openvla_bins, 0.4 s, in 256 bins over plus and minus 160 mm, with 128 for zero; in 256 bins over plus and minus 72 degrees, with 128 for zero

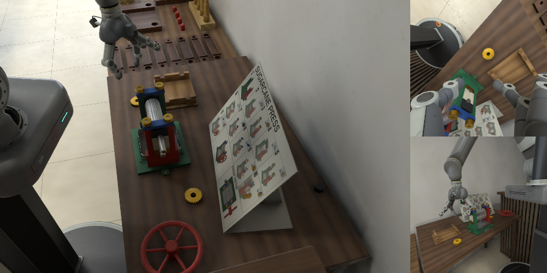R -256 -232 1097, 9 73 68, 54 -61 58, 63, tips 0 -44 176, 30 122 159, 0 42 178, -30 124 157. Base. Camera 845, 0 -69 -73

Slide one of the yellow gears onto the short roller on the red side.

126 128 134 128 118 117 107 128 128 128 128 128 128 128 128 128 128 128 128 128 128 128
